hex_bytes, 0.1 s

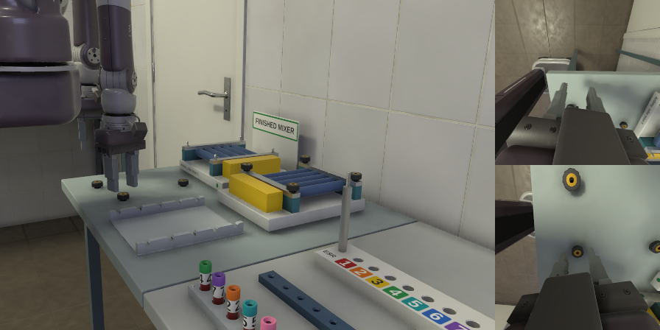R -265 299 955, 0 100 -1, 62 0 78, 39. L -384 257 1138, 0 100 -1, 93 0 37, 39. Base. Camera 339, 1 25 97, 100 -3 0

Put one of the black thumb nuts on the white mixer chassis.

7FC7FD81F80080080095A80080080080080080095E800800800
